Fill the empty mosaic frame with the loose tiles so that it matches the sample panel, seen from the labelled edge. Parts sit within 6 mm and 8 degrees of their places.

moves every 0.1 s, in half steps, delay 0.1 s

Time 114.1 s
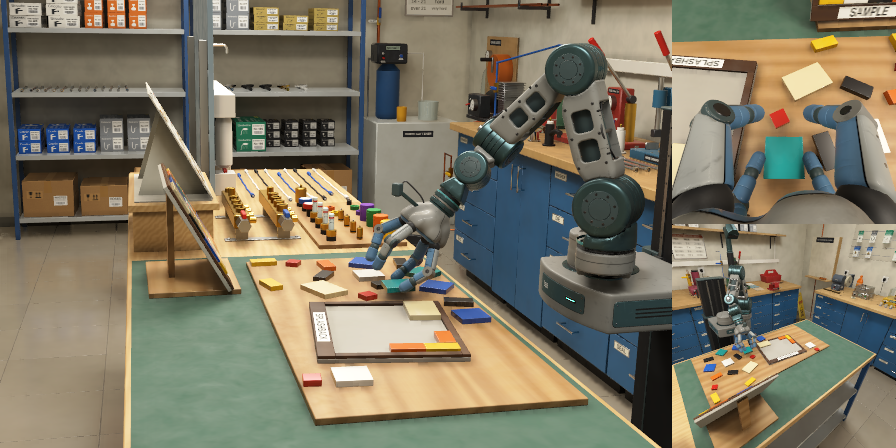C513 R530625701436576489541546579080t500452658i547500657m500552658r448500658e616524691

R505476425500502500500t500498500i502500500m500493499r507500499
R504484412500504500500
R504490404500504500500
R506494398500504500500m500492498r508500498
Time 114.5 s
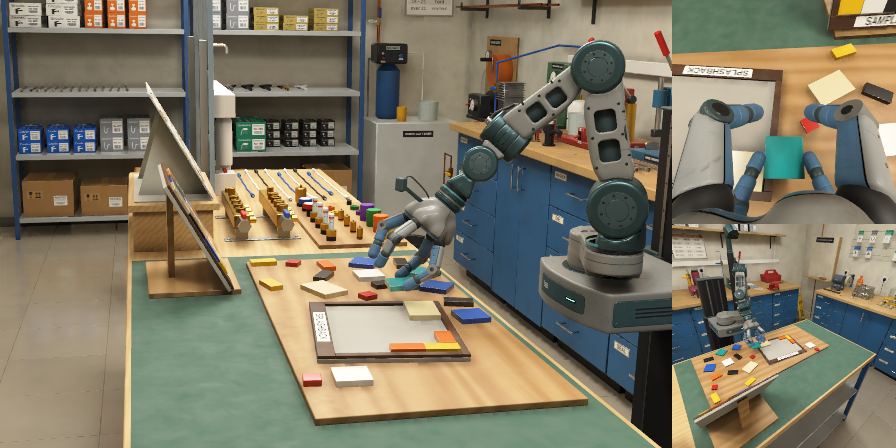C513 R531620685437577491543546578082t500451657i549500657m500552658r448500658e624522683

R506496398
R506500398500504500500m500491498
R505500400r508500498
R506502398500504500500r509500498
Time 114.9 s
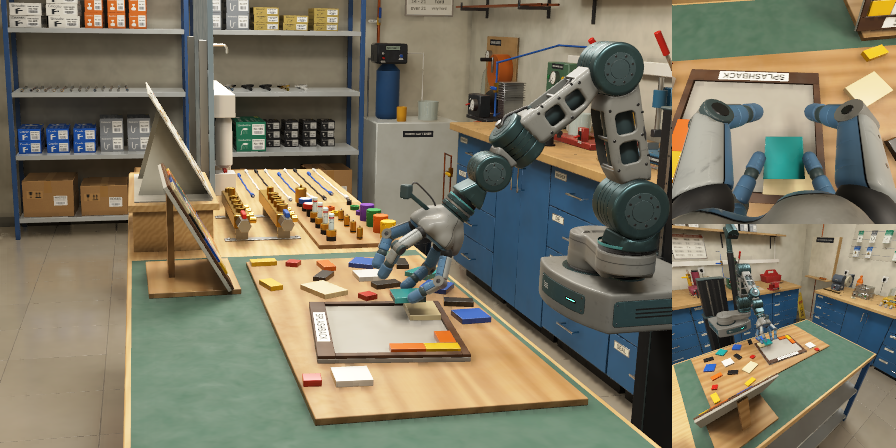C513 R532620663436577492546546576082t500451657i549500657m500551657r449500658e627522677

R507504401t500498500i502500500m500492498r508500498
R507506411502502501500m500492499
R505506425500502500500e497518462
R502508443499502502500m500492499
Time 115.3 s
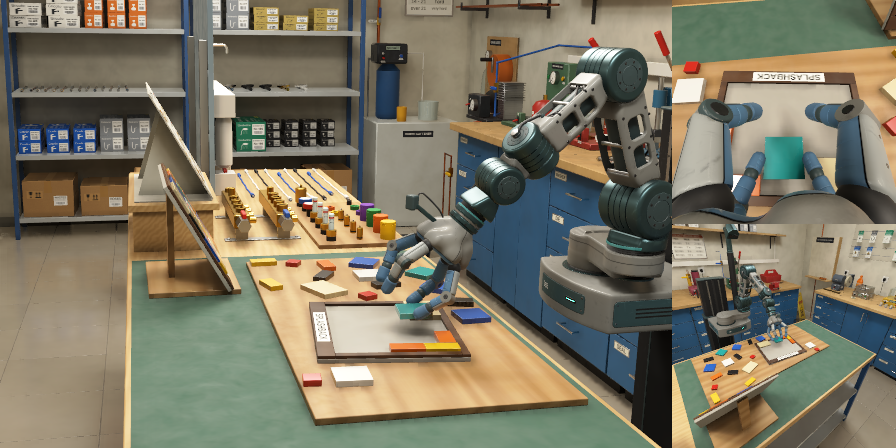C513 R533621642436577494547545576083t500449657i550500657m500551657r449500657e626525669

R502508459499502502500
R500508475
R501508488r507500499
R502506494
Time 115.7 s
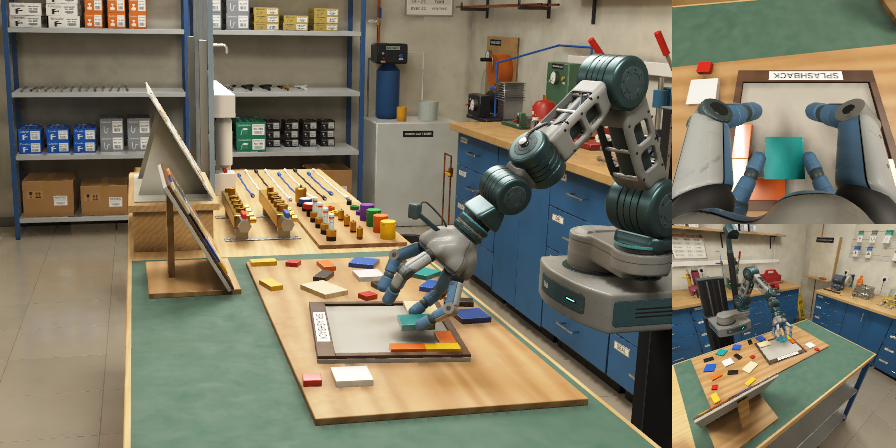C513 R534623634436577495548546575084t500449657i551500657m500552657r449500657e625528663

R501506498
hold
Rr508500500
Rm500491499
